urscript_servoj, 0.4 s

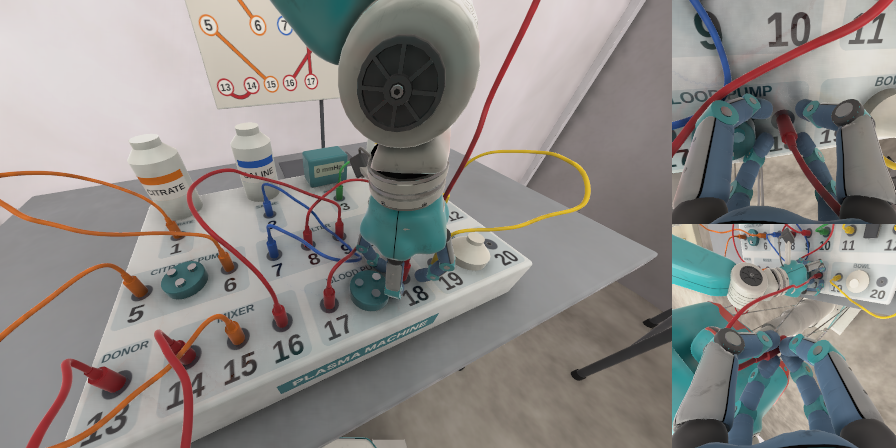R joints 125 79 -116 106 -23 70 -38, 380 -213 1174, -22 57 -79, -45 -78 -44, 7, tips 0 -14 122, 4 0 122, 0 6 122, -14 0 121. L joints 107 5 -114 96 -91 36 89, 335 -82 851, 8 -18 -98, 92 -37 15, 31, tips 0 22 123, 22 0 123, 0 -22 123, -22 0 123. Torso joints 476. Base. Head 0 41. Camera 161 0 1077, 75 0 -66, 0 -100 0
servoj([2.1783, 1.3765, -2.0166, 1.8468, -0.3931, 1.2266, -0.6562]) # right
rq_move(241) # right
set_thumb([0.000, -0.014, 0.122]) # right
set_index([0.004, 0.000, 0.122]) # right
set_middle([0.000, 0.006, 0.122]) # right
set_ring([-0.014, 0.000, 0.121]) # right
servoj([1.8702, 0.0939, -1.9954, 1.6669, -1.5931, 0.6336, 1.5584]) # left
rq_move(192) # left
set_thumb([0.000, 0.022, 0.123]) # left
set_index([0.022, 0.000, 0.123]) # left
set_middle([0.000, -0.022, 0.123]) # left
set_ring([-0.022, 0.000, 0.123]) # left
set_torso([0.476])
set_base([0.000, 0.000, 0.0000])
set_head([0.0010, 0.7162])

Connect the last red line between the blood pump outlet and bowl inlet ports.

servoj([2.1728, 1.3766, -2.0173, 1.8490, -0.3955, 1.2218, -0.6596]) # right
rq_move(255) # right
set_thumb([-0.001, -0.004, 0.116]) # right
set_index([-0.015, 0.000, 0.109]) # right
set_middle([0.000, -0.014, 0.109]) # right
set_ring([0.002, 0.004, 0.111]) # right
servoj([1.9737, 0.2337, -1.9498, 1.8610, -1.5826, 0.6561, 1.6016]) # left
rq_move(193) # left
set_thumb([0.000, 0.022, 0.122]) # left
set_index([0.023, 0.000, 0.123]) # left
set_base([0.000, 0.000, 0.0005])
